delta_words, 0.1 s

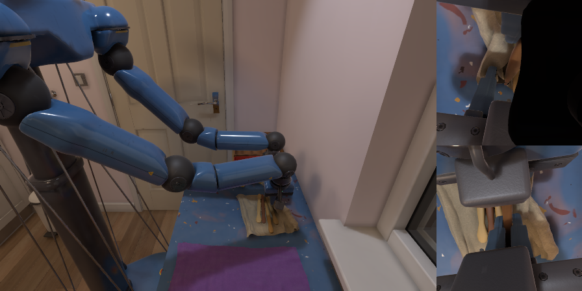R 183 602 649, 2 94 34, 100 -2 -1, 10. L 189 628 718, -1 99 -12, -100 0 5, 34. Base. Camera 1504, -2 48 87, 100 5 0

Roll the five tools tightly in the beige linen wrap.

R up 1 tipaway 0 close 2 L up 1
